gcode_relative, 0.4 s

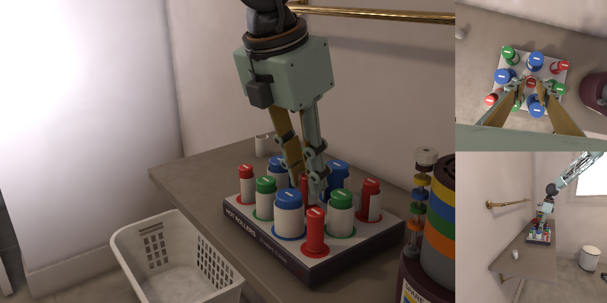R 1048 -273 108, 26 2 -96, 9 -100 0, 33. Camera 635 -748 439, 44 80 -41, 86 -51 -7

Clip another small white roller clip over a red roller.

G91 G1 X-0.5 Y0.4 Z-17.8 A0.0 B0.0 C0.0 S0.3
